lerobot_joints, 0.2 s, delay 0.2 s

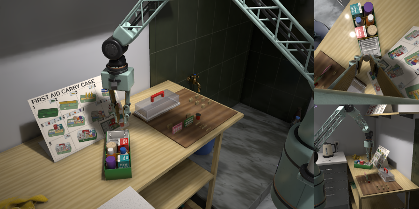R joints -32 43 95 0 42 89, 728 443 157, 0 0 -100, 83 55 0, 28. Torso joints 165. Camera -123 1015 847, 62 -58 -52, -69 -73 0
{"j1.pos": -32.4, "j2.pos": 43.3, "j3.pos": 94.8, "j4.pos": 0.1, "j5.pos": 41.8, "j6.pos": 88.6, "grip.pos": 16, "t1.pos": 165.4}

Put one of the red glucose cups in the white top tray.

{"j1.pos": -32.4, "j2.pos": 43.7, "j3.pos": 94.9, "j4.pos": 0.0, "j5.pos": 41.4, "j6.pos": 88.7, "grip.pos": 13, "t1.pos": 165.4}
